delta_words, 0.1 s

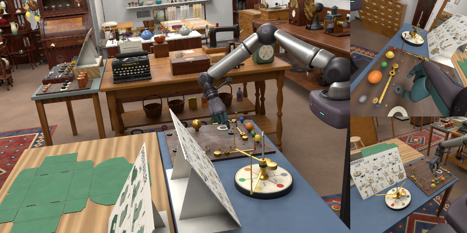R 184 667 1555, 32 95 -1, 0 -1 -100, 23, tips 15 21 125, 15 74 126, 6 43 74, -10 40 66, -21 39 59. Base. Camera 736, -3 36 93, 100 9 0

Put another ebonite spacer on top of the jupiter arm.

R right 5 down 14 away 12 ccw 3 tipright 1 open 1t500500500i500500500m500500500r500500500l500500500 B500500500
